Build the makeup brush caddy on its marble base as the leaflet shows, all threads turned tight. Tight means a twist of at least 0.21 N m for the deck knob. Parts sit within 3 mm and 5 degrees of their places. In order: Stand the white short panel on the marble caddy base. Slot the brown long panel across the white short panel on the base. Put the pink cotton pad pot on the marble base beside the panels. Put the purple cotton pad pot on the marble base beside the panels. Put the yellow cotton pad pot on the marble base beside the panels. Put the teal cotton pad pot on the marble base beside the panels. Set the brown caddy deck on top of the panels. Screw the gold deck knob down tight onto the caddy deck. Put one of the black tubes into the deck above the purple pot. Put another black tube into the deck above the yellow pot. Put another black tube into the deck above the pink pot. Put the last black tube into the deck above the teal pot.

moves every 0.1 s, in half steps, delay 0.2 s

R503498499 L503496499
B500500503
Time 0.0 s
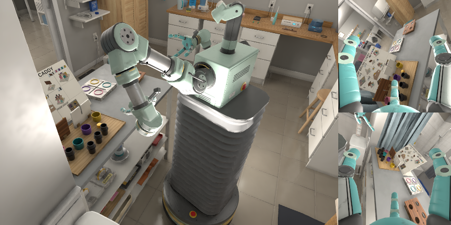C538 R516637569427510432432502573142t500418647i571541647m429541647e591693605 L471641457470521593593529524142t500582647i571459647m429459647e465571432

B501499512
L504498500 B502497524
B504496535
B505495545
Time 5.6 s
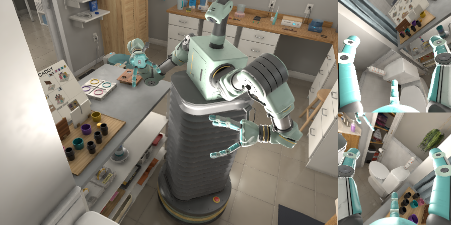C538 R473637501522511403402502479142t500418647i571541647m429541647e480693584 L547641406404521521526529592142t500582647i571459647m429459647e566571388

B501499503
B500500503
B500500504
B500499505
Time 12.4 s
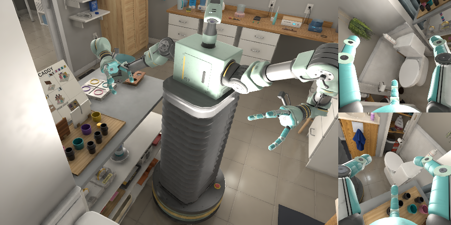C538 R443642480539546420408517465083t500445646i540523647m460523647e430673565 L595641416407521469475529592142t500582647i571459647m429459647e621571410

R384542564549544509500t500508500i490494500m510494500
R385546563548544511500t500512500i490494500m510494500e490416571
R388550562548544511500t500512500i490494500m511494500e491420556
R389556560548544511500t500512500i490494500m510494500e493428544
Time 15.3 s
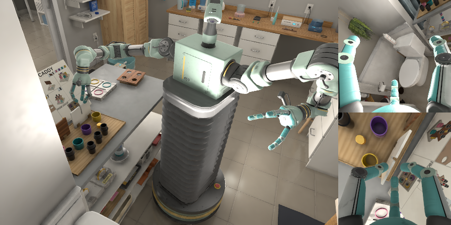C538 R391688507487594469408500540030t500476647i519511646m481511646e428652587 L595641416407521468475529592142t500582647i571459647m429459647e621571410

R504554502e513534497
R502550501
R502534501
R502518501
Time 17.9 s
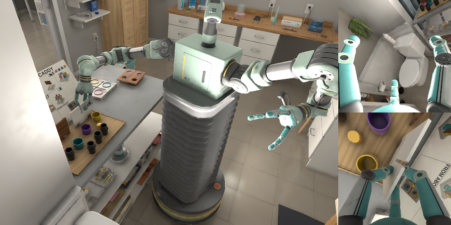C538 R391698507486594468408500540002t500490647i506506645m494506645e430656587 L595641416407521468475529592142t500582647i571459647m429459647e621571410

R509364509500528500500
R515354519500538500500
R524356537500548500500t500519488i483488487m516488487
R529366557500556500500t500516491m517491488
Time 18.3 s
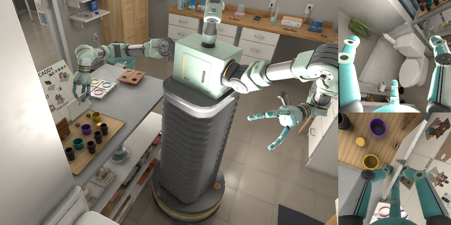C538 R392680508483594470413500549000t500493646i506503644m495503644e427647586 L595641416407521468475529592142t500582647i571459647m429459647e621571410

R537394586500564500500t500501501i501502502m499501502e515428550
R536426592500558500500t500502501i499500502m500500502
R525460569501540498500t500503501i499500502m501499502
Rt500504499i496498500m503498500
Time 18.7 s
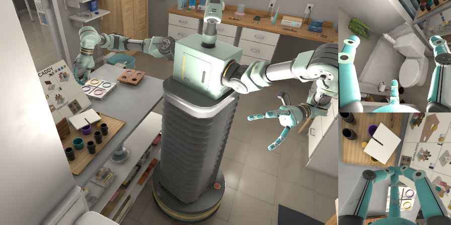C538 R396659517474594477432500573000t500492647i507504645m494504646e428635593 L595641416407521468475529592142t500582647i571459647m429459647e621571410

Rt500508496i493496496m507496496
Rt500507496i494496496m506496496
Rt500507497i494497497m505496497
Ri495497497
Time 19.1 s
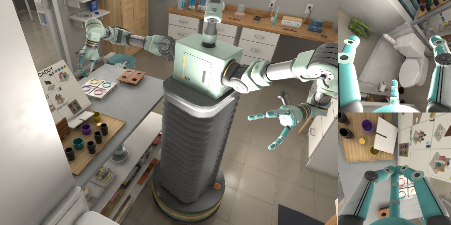C538 R398656524472594480442500581000t500493648i506504647m494504647e430632596 L595641416407521468475529592142t500582647i571459647m429459647e621571410

hold
R504502497502500501500t500505497m505497497
R504512475505498503500t500497499i502501499m498501499
R506522454513494505500t500485499i512507500m488506500
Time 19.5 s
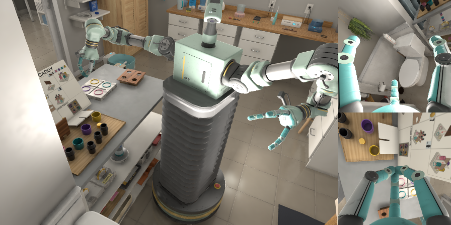C538 R398656524472594480442500581000t500493648i507504647m494504647e430632596 L595641416407521468475529592142t500582647i571459647m429459647e621571410

R506530436521492508500t500484499i517510500m483509500
R507534429528488512500t500483499m485509500
R508538428531488514500t500490500
R509540433533486515500t500495500
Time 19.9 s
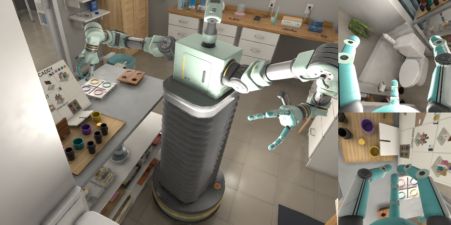C538 R398660517470595487439492579026t500479647i518511647m482510647e424636585 L595641416407521468475529592142t500582647i571459647m429459647e621571410

R509544442534486513500m498501500
R508548448536486514500
R507552452537486515500
R506564454541484516500
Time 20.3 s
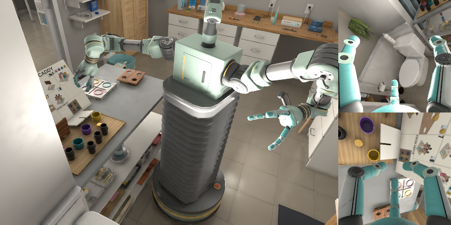C538 R399667506464593502435474571040t500472646i524514647m476514646e419632571 L595641416407521468475529592142t500582647i571459647m429459647e621571410

R506578454546480519500
R506594458550478521500
R504608466552478522500
R503612477548482520500
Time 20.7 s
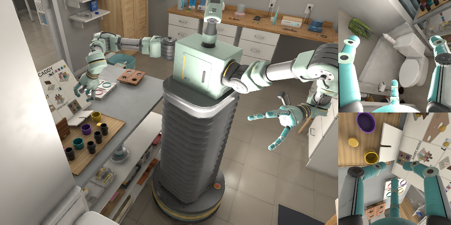C538 R400678498455587519432453556040t500472646i524514647m476514646e415625554 L595641416407521468475529592142t500582647i571459647m429459647e621571410

R502600487537486515500
R502576496524490510500
R501544503
R502520505
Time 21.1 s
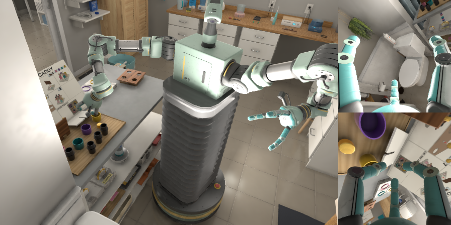C538 R400695494444575535434434535040t500472646i524514647m476514646e416625536 L596641416407521468475529592142t500582647i571459647m429459647e621571410

R501506503502498501500
hold
hold
R495512504e500498491
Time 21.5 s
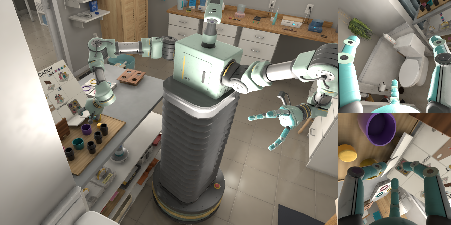C538 R400699495442573536434432532040t500472646i524514647m476514646e416625534 L596641416407521468475529592142t500582647i571459647m429459647e621571410

R489524508e500500487
R482532509502500501500e501500485
R479534510e500504487
R478528511e501506494
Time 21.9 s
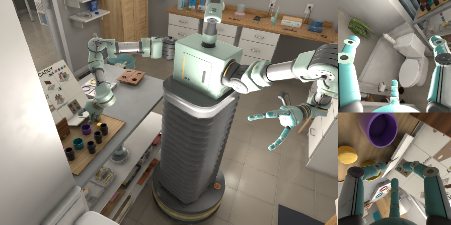C538 R399701495442573537434432531040t500472646i524514647m476514646e416625533 L596641416407521468475529592142t500582647i571459647m429459647e621571410

R478522511
R478518513
R478516516
R477516515
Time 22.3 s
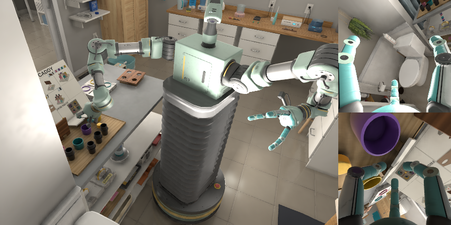C538 R395706497442572537434431531040t500472646i524514647m476514646e416626533 L596641416407521469475529592142t500582647i571459647m429459647e621571410

R478514513
R484510510
hold
hold
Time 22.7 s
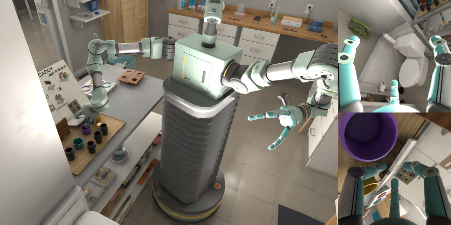C538 R392709498442572537434431531040t500472646i524514647m476514646e416628535 L596641416407521468475529592142t500582647i571459647m429459647e621571410

hold
R501498503
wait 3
R501500503
hold
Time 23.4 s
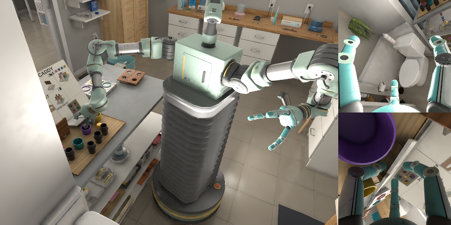C538 R391710499442572537434431531040t500472646i524514647m476514646e416628535 L596641416407521468475529592142t500582647i571459647m429459647e621571410

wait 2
Rt500504500i496498500m503498500
Rt500505500i495497500m504497500
Rt500505500
Rt500505500i495497500m504497500
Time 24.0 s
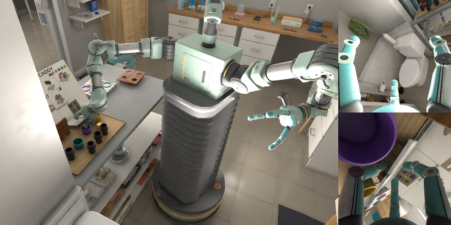C538 R391710499442572537434431531037t500474646i522513647m477513646e416628535 L596641416407521468475529592142t500582647i571459647m429459647e621571410

Rt500505500i495497500m504498500
Rt500505500i495497500m504498500
Rt500505500i495497500m504498500
Rt500505500i495497500m504498500
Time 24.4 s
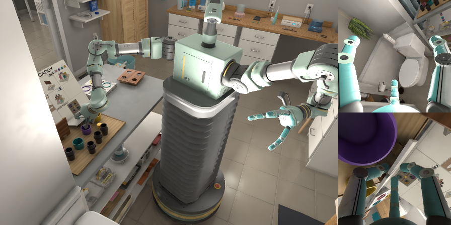C538 R391710499442572537434431531024t500480646i517510647m482510647e416628535 L596641416407521468475529592142t500582647i571459647m429459647e621571410

Rt500505500i495497500m504498500
Rt500499500i495497500m504497500
Ri495496500m504497500
Ri494496499m504497500
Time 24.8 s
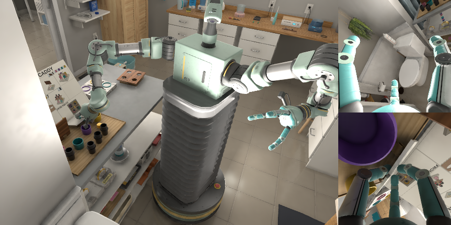C538 R391710499442572537434431531014t500485647i511507647m486508647e416628535 L596641416407521468475529592142t500582647i571459647m429459647e621571410

Ri494496499m505498500
Rt500501500m505498500
R501498503501500498500m505498500
Rm505497500
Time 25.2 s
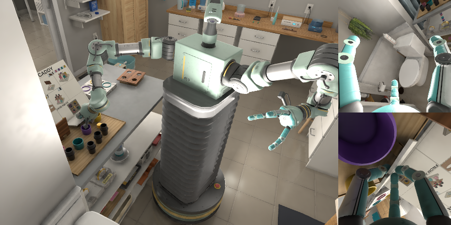C538 R391710499442572537434431531008t500483647i506506648m491505647e416628535 L596641416407521468475529592142t500582647i571459647m429459647e621571410

Rt500510495i487490491m512493492
Rt500519490i476484481m522487482
Rt500526484i468480470m529482472
Rt500525485m528483474
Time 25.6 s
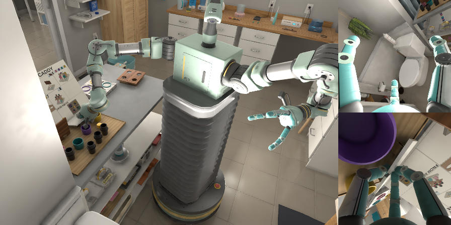C538 R391709499442572538434431530003t500485646i505504647m495504646e416628535 L596641416407521468475529592142t500582647i571459647m429459647e621571410

hold
R501498503
R501494503
R501482503
R502468501
R502458501
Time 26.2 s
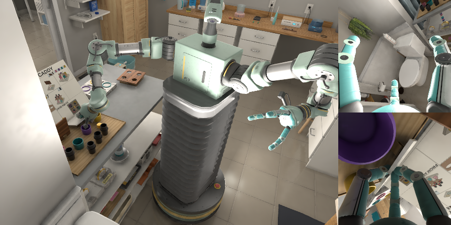C538 R391709499442572538434431530002t500486646i505504647m495504646e416627535 L596641416407521469475529592142t500582647i571459647m429459647e621571410

R502452501
R501450503i469481472
R501448503498500499500
R499450502497500496500
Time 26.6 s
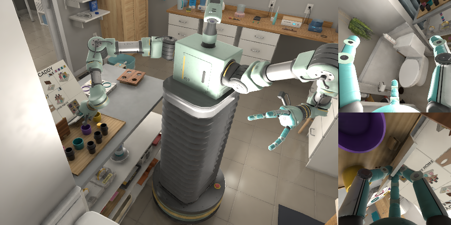C538 R391703499442572537434431530000t500488645i505503647m495503646e416623536 L595641416407521468475529592142t500582647i571459647m429459647e621571410

R499450502496500491500t500521487
R499450502494500486500
R498452504491500482500
R498452504490502479500
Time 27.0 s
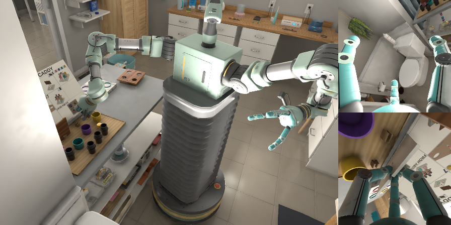C538 R391695499444575536432434531000t500488645i504503647m495503646e416618540 L596641416407521468475529592142t500582647i571459647m429459647e621571410

R498454504489502478500
R496452503488502476500
R496454503488500476500
R496456503489500478500
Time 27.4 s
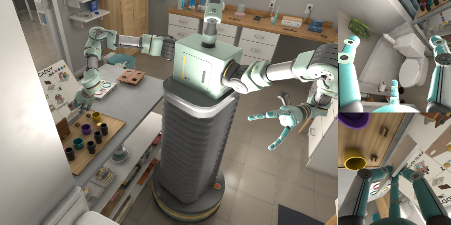C538 R391688499455583532424445535000t500488645i504503647m495503646e416614546 L596641416407521468475529592142t500582647i571459647m429459647e621571410

R498462504489500481500
R501474503493500487500
hold
hold
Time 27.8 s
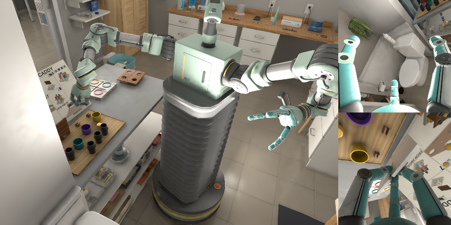C538 R390682499464589527419455538000t500488645i504503647m495503646e416612552 L595641416407521468475529592142t500582647i571459647m429459647e621571410

hold
hold
R505478516498506499500
R512460533496512498500
R523446565494522499500
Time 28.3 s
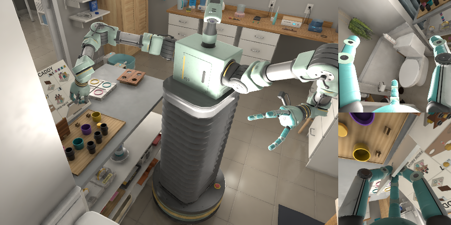C538 R391682499465590526418457539000t500488645i504503647m495503646e416611552 L595641416407521468475529592142t500582647i571459647m429459647e621571410

R531444594490532497500
R532448617486544497500
R529456627482552495500
R524462633480560494500
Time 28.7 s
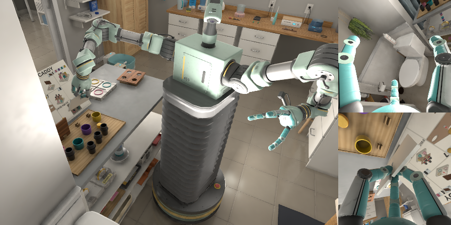C538 R394674509470591527423460550000t500488645i504503647m495503646e419609566 L595641416407521469475529592142t500582647i571459647m429459647e621571410

R518468637479564494500
R512474639479568494500
R507478640479570494500
R500486641477572493500
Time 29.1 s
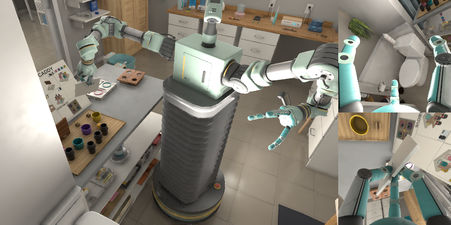C538 R398668530481595524443469576000t500488645i504503647m495503646e425614588 L595641416407521469475529592142t500582647i571459647m429459647e621571410

R493492642476572494500
R486502641476572494500
R481512638479570494500e563562575
R474528635480566494500e561544565
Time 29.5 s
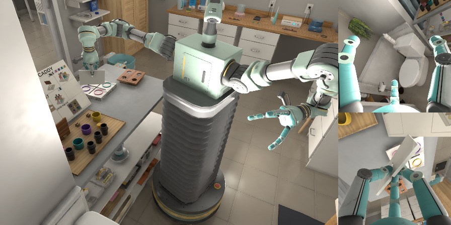C538 R397666555493599515482484597000t500488645i504503647m495503646e436627605 L595641416407521469475529592142t500582647i571459647m429459647e621571410

R470544629482560495500e557526556
R468566612484554496500e549520545
R472580589486546497500e541522534
R479584559489534499500
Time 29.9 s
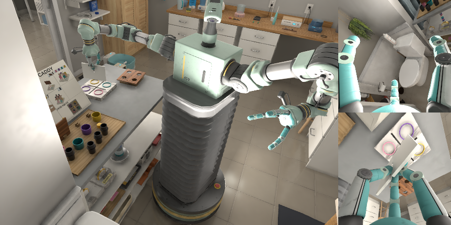C538 R393672573500600506512494599000t500488645i504503647m495503646e445633615 L595641416407521469475529592142t500582647i571459647m429459647e621571410

R490574533494524499500
R495548513496514500500
hold
hold
